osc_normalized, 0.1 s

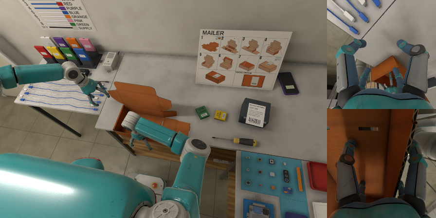R 363 -40 771, 3 0 -100, -68 74 -2, 126, tips 0 -73 123, 73 0 123, 0 73 123, -73 0 123. L 519 224 878, 2 -21 -98, 100 3 1, 88, tips 0 51 123, 50 0 123, 0 -51 123, -51 0 123. Base. Camera 93 -316 1653, 44 20 -87, 20 -97 -13

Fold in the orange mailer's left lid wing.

[0.000, 0.000, 0.000, 0.000, 0.000, 0.000, -1.00, 0.000, 0.000, 0.000, 0.000, 0.000, 0.000, 0.000, 0.000, 0.000, 0.000, 0.000, 0.000, 0.008, -0.088, -0.002, 0.001, -0.002, -0.005, -0.40, 0.000, 0.000, 0.000, 0.000, 0.000, 0.000, 0.000, 0.000, 0.000, 0.000, 0.000, 0.000, 0.000, 0.000, 0.000]
